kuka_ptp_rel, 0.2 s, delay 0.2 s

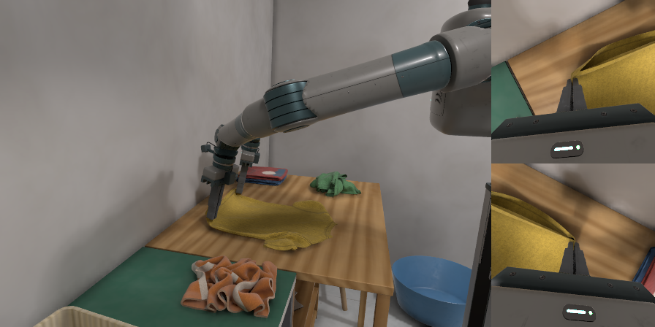R joints 71 24 -95 69 -112 64 -143, 751 -166 809, 21 0 -98, 25 -97 6, 3. L joints 74 18 -100 66 -110 63 -139, 753 111 811, 22 0 -98, -26 -96 -5, 3. Torso joints 792. Base. Camera 334 1135 1254, 28 -93 -24, -96 -29 1

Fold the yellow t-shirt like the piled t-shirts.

R: PTP_REL {A1 -0.06, A2 -0.04, A3 -0.03, A4 -0.09, A5 -0.16, A6 -0.19, A7 0.07}
R: GRIP(0.0)
L: PTP_REL {A1 -0.07, A2 -0.15, A3 0.03, A4 -0.40, A5 0.09, A6 -0.10, A7 -0.25}
L: GRIP(0.0)
